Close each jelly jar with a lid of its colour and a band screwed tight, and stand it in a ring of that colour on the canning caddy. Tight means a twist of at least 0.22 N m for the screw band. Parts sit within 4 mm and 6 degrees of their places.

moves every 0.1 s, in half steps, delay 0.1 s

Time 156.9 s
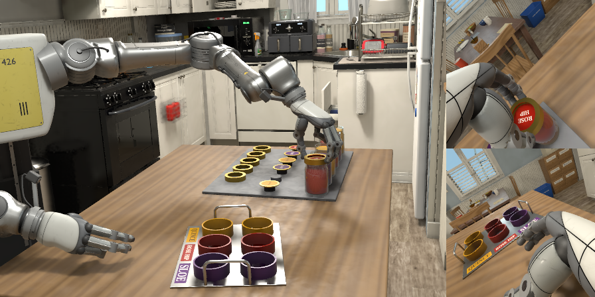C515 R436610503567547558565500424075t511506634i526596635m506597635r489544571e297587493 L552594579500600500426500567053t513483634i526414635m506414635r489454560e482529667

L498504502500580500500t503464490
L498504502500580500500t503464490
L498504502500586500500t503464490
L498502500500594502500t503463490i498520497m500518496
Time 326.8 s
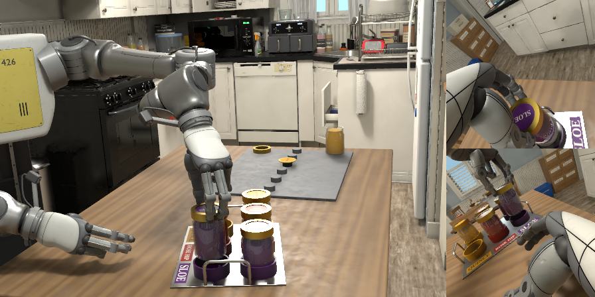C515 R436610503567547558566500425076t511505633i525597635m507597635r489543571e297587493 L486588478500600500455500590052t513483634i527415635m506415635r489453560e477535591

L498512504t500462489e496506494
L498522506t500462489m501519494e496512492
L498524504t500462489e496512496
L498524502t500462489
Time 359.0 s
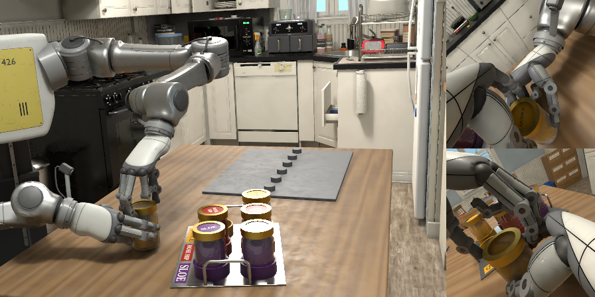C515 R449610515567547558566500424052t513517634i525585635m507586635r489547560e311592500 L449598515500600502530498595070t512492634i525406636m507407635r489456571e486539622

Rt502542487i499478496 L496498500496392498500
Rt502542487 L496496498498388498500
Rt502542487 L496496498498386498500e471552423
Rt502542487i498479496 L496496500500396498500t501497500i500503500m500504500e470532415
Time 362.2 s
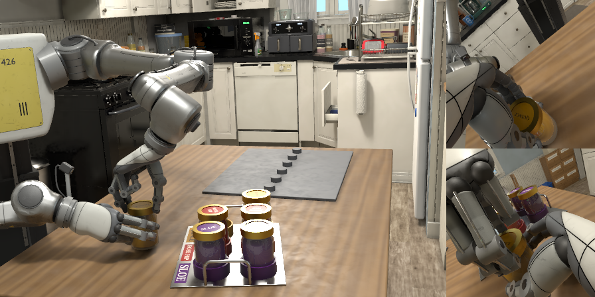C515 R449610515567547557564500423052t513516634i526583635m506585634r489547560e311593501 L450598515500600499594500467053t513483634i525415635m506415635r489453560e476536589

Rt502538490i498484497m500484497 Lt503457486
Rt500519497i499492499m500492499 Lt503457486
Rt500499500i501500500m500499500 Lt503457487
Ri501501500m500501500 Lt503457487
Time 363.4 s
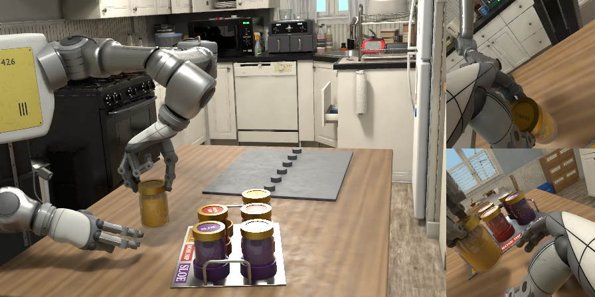C515 R438610505567547558565500424074t511506633i525595635m506597635r489544566e299588494 L461585517500600500600500490053t513483634i526415635m507415635r489453560e481528599

R486500491i501500500m500501500r500500504 L607472521500444500500t502459488e518486547
Ri500499500m500498500 L597484520500446500500t502459487e514490541
Rm500497500 L581502518500452500500t502459488i497522496e508500534
Rr500500501 L550520510498462498500t502459488e507508526
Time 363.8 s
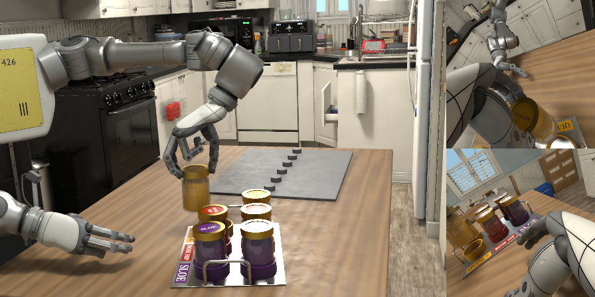C515 R436610503567547558566500424077t511505633i526597635m507599635r489544571e297587494 L483581522499600500595501531052t513483634i526415635m506415635r489453560e485526610

L518530503498472498500t502460488e507514518
L500528502500484498500t502460488e504514508
R496496500 L494514502t502460488
L494504500t502460488
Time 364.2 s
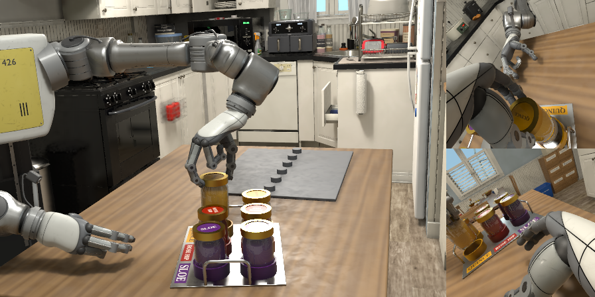C515 R436610503567547558566500424076t511505633i525597635m507597636r489544571e297587493 L488588522500600500588500547053t513483634i526415636m506415635r489453560e485528613

Lt502460488m500519494
L496496502t502460488
Lt502461489
Lt502460489
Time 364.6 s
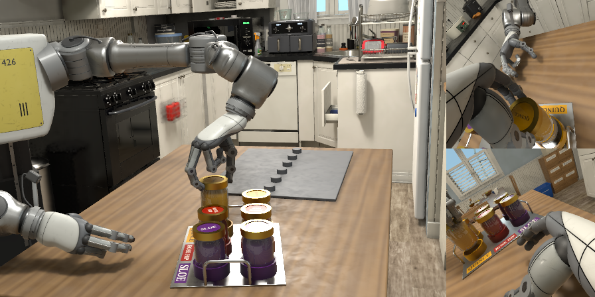C515 R436610503567547558566500424076t511505633i525597635m507597636r489544571e297587493 L488588522500600500588500547053t513483634i526415636m506415635r489453560e485528613

Lt502460488
Lt502460488
L496494500t502460489m500519495
Lt502460488
Lt502460488
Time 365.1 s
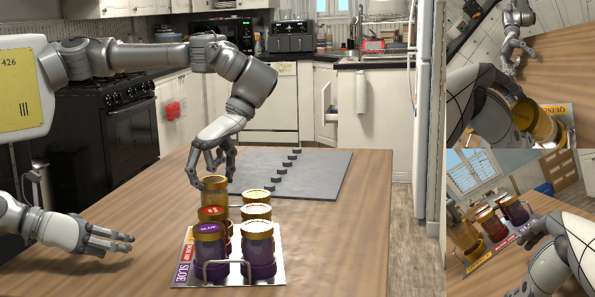C515 R436610503567547558566500424076t511505633i525597635m507597636r489544571e297587493 L488588522500600500588500547053t513483634i526415636m507415635r489453560e485528613

Lt502460488
Lt502460488
L496498502t502460488
L496508504500500498500t502460488
L498518504t502460488
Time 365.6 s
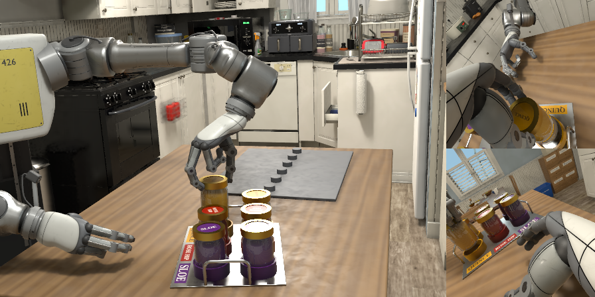C515 R436610503567547558566500424076t511505633i525597635m507597636r489544571e297587493 L488589522500600500588500547053t513483634i526415636m507415635r489453560e485528613

L498524502500500498500t502460488
L498524500t501460488
L496520502t501460488
L496518502t500471494i498516498m500514497
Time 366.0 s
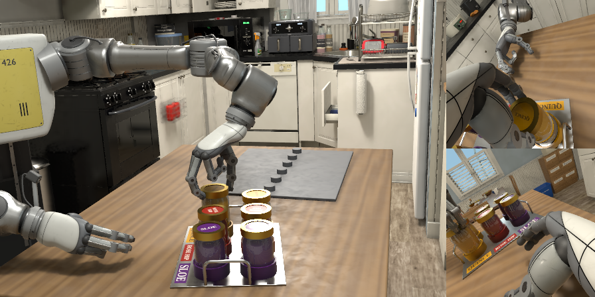C515 R436610503567547558566500424076t511505633i525597635m507597636r489544571e297587493 L488595522501600501588499547053t513483634i526415636m507415635r489453560e485531613

L496512502t500491499i499505499m500504499
Lt500501500i500499500m500499500
hold
Li500499500m500499500
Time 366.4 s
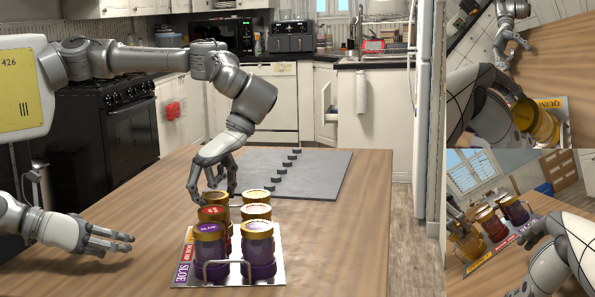C515 R436610503567547558566500424076t511505633i525597635m507597636r489544571e297587493 L488597523501600500588499547057t513486634i526413636m506413636r489453560e485532613

Lt500500499i500499500
Lt500502500i500497500m500497500
Lt499507500i500493500m500493500r500502504
Lt499509500i499491500m500490500r500503507
Lt499505500i499494500m500494500r500502508
R498492502 L498492502t500501500i500499500m500498500r500501506
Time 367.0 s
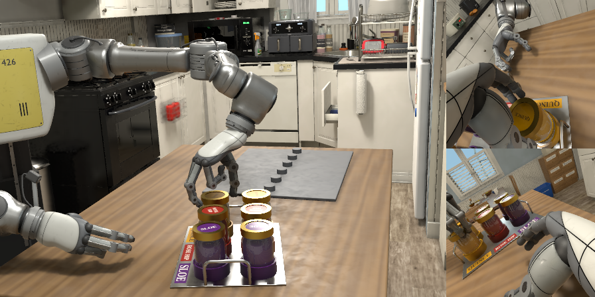C515 R436610503567547558566500424076t511505633i525597635m507597636r489544571e297587493 L488597523501600500588499547074t511494634i526404636m507404636r489456566e485532613

R498470502 L498470502i500502500m500502500r500500504
R496446502e501464476 L496444502r500500503e500472496
R492426502e499452468 L492426506t500499500m500502500e500462500
R486416505t500499500i500502500m500501500e495450468 L487418511t500503500i500497500m500498500e502462506
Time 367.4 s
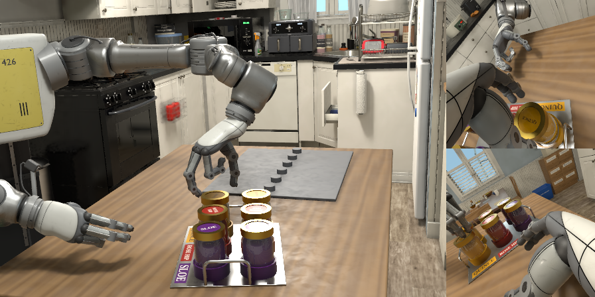C515 R436600503567547558565500424076t511505633i525597635m507597636r489544571e297581489 L488587523501600500588499547071t512493634i526406636m507406636r489456571e486527614

R473418511t499495500i500505500m500505500e483452471 L479418521t499506500i500493500m500494500e501464518
R459426520t499492500i500509500m500508500e471458477 L469424533t498509500i500490500m500490500e505464532
R443444528t498490500i500510500m500510500e457474486 L458444546t498511500i500489500m500489500e504470546
R435462531e448486494 L452462554t499509500i500492500m500491500
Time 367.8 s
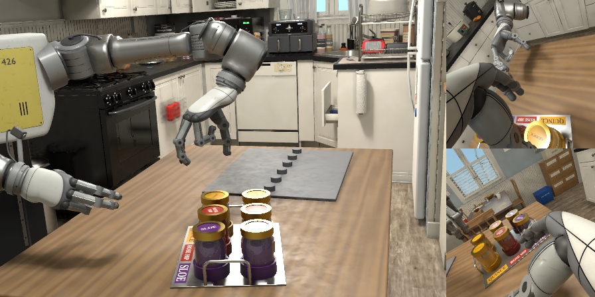C515 R428585507567547557565500424092t510497633i526605635m507605636r489544571e290574485 L482572530502600500588498547090t510501634i526396636m507396636r489456571e487518623

R439480529e450496500 L454480552
R453492522e462500504 L464492538
R473500511e480500503 L481500519
Re496496500
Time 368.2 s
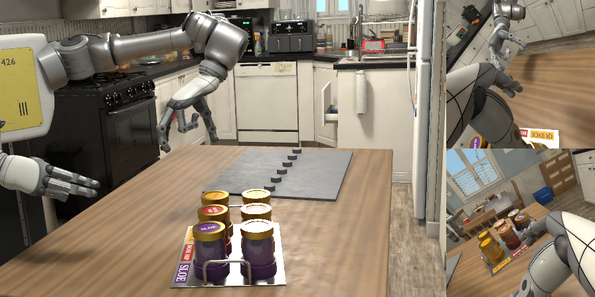C515 R418582512567547558565500424099t509493633i525608635m507608636r489544571e281574485 L475570538502600500588498547100t509507634i526391636m507391636r489456571e487515632

hold
hold
hold
hold
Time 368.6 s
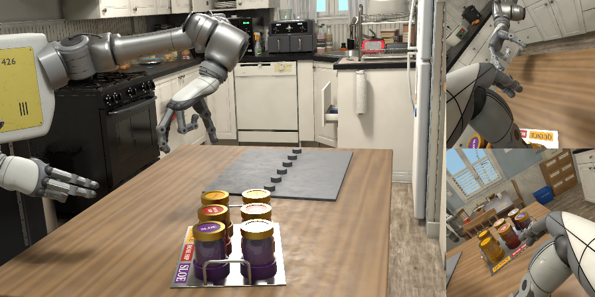C515 R418583511567547558566500424099t509493633i525608635m507608636r489544571e281574485 L475570538501600500588499547100t509507634i526391636m507391636r489456571e487515632

L498496504
R496498502
hold
hold
